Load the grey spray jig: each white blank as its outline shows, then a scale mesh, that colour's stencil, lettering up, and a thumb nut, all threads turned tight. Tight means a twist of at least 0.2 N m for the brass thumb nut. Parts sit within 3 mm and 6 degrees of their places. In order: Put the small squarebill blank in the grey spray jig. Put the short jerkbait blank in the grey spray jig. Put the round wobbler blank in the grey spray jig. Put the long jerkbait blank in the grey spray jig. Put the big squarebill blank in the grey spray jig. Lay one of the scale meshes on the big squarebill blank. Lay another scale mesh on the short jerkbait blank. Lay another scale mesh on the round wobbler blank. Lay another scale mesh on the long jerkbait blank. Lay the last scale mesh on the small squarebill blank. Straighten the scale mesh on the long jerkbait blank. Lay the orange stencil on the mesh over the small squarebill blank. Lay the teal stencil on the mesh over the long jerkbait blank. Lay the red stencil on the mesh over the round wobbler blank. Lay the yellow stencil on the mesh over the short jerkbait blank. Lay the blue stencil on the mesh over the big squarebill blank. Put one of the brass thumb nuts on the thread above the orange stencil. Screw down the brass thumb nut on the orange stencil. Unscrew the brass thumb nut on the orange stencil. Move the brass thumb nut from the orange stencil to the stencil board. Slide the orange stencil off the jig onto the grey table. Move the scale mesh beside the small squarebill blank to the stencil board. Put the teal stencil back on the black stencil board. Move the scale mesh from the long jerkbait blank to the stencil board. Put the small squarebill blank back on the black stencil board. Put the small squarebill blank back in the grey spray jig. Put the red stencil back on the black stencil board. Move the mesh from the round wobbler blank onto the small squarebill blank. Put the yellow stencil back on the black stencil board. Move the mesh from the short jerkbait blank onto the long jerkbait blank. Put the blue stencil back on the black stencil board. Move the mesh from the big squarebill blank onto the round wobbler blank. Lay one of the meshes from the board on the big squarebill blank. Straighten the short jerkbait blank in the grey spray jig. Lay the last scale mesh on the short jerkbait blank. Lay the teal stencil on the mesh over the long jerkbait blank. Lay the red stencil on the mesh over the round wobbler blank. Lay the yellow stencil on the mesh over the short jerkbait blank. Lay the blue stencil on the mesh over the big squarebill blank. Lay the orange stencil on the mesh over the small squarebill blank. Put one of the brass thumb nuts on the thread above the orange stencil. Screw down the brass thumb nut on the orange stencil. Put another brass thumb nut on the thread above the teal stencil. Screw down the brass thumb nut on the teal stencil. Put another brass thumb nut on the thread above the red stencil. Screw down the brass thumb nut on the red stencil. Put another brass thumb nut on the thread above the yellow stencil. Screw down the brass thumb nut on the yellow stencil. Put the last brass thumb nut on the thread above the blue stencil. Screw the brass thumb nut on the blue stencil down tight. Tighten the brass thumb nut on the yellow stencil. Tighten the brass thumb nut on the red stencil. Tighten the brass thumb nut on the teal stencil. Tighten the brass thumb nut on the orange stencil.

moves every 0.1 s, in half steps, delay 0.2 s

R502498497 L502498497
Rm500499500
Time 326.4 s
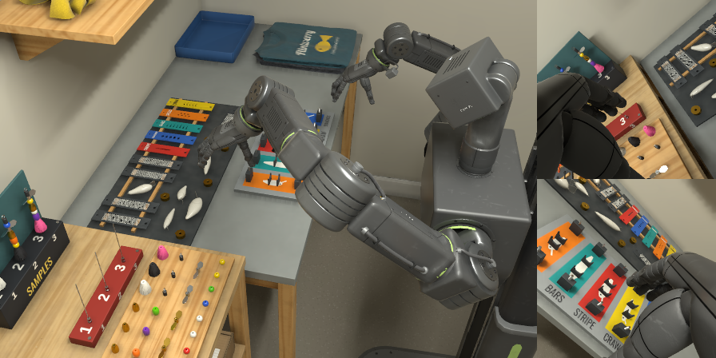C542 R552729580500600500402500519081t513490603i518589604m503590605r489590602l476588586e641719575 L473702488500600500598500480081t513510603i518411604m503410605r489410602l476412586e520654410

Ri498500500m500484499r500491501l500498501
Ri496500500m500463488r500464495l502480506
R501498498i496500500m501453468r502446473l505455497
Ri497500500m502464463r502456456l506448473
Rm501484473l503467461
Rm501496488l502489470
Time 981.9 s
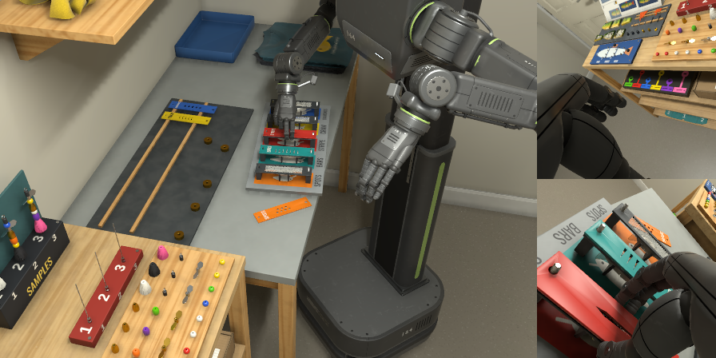C542 R510773601500600497489497401035t513513605i520560606m506560606r491536547l482535543e550707684 L547690456500600500578500563081t513510603i518411604m503410605r489410602l476412586e638665471

Rt500498500i500503500m500503500
Rt500495500i500507500m500507500r500499501l500499501
Ri500507500m500508500r500499504
Rt499498500r500499503l500499502
Rr500499506l501499505
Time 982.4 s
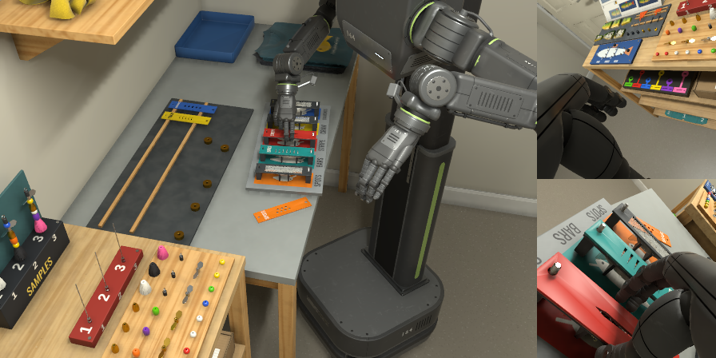C542 R510773601500600497489497401047t513508605i520567606m506567606r491535548l481535544e550707684 L547690456500600500578500563081t513510603i518411604m503410605r489410602l476412586e638665471

R500492503l501499504
R500480503t500501500
R492466504r500500502l500500501
R477454511l500500501
R449456522500502500500l500500501e464480518
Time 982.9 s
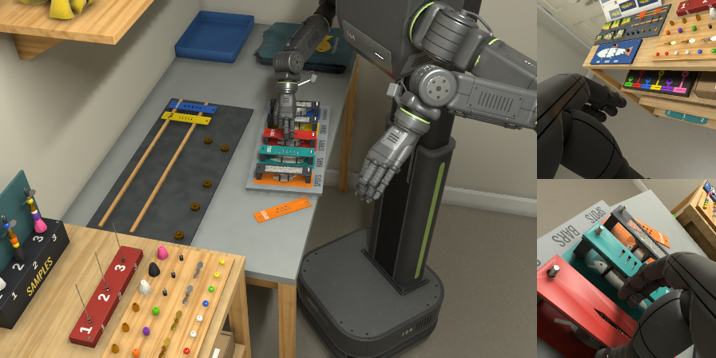C542 R510770602500600497489497401049t513508605i520569606m506570606r491534554l482533548e550706685 L547690456500600500578500563081t513510603i518411604m503410605r489410602l476412586e638665471

R414466539501504498500e442476522
R386478550501506498500e424476519
R366488558500506500500e418476514
R359496560500508500500l500500501e419482505
R357498563500508500500e424488499
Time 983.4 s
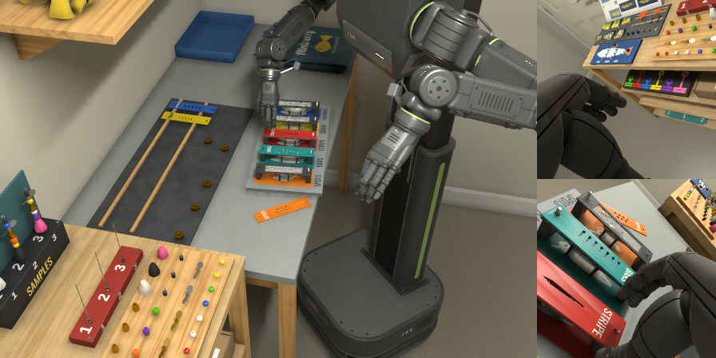C542 R492763609501600498486498401049t513508605i520569606m506570606r491534555l482533549e537701689 L547690456500600500578500563081t513510603i518411604m503410605r489410602l476412586e638665471

R357498563502508501500
R358498562500508503500
R358498562500510503500
R359500563502510501500
R361504561502508501500
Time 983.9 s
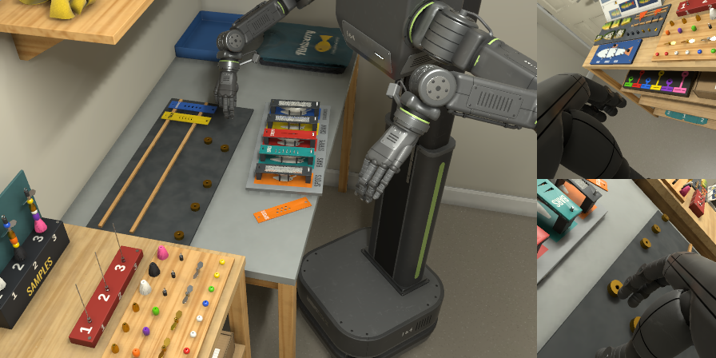C542 R461763622501600498481498402049t513508605i520569606m506570606r491534555l482533550e521700686 L546690456500600500578500563081t513510603i518411604m503410605r489410602l476412586e638665471

R363512561502508501500
R378524554
R404538543502504501500
R435548527
R468548514502502501500
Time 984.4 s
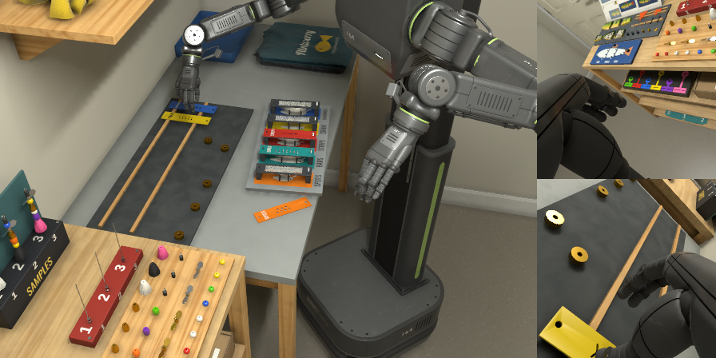C542 R432767634501600498475498403049t513508605i520569606m506570606r491534555l482533550e504704674 L546690456500600500578500563081t513510603i518411604m503410605r489410602l476412586e638665471

R490538503
R502522501
hold
hold
hold
